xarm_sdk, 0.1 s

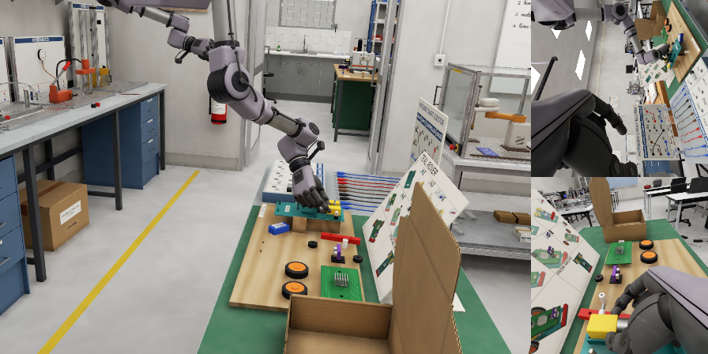R 261 -473 94, 43 -50 -75, -82 -56 -10, 9, tips 15 30 124, 22 63 125, 5 46 62, -12 43 56, -28 40 51. L 397 311 430, 75 -44 -50, 33 90 -30, 23, tips 15 -20 124, 23 -73 126, 5 -43 74, -11 -40 66, -27 -37 59. Base. Camera -695 -1337 597, 61 73 -31, 78 -62 6
right.set_servo_cartesian([261.4, -472.9, 93.8, -172.1, -40.7, -61.0])
right.set_gripper_position(82)
right.move_thumb(15.0, 29.8, 123.9)
right.move_index(21.9, 62.8, 125.1)
right.move_middle(5.0, 45.5, 62.4)
right.move_ring(-11.8, 42.9, 55.9)
right.move_little(-27.7, 40.2, 51.2)
left.set_servo_cartesian([397.1, 310.9, 430.1, -149.2, 54.3, -174.2])
left.set_gripper_position(200)
left.move_thumb(15.4, -20.5, 124.3)
left.move_index(22.8, -72.7, 126.0)
left.move_middle(5.0, -43.3, 74.3)
left.move_ring(-11.3, -39.9, 65.6)
left.move_little(-27.0, -37.4, 59.3)
base.move(0.0, 0.0, 0.0)

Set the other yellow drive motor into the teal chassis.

right.set_servo_cartesian([261.4, -472.9, 89.8, -172.2, -40.7, -61.0])
right.set_gripper_position(0)
right.move_thumb(18.1, 44.0, 119.8)
right.move_index(20.9, 49.0, 120.3)
right.move_ring(-11.7, 43.0, 55.9)
right.move_little(-27.6, 40.3, 51.2)
left.set_servo_cartesian([397.2, 310.9, 430.1, -149.1, 54.3, -174.2])
left.set_gripper_position(198)
left.move_thumb(15.2, -20.2, 124.3)
left.move_index(23.4, -72.5, 126.0)
left.move_middle(5.0, -43.3, 74.4)
left.move_ring(-11.4, -40.2, 65.3)
left.move_little(-27.0, -37.4, 59.4)
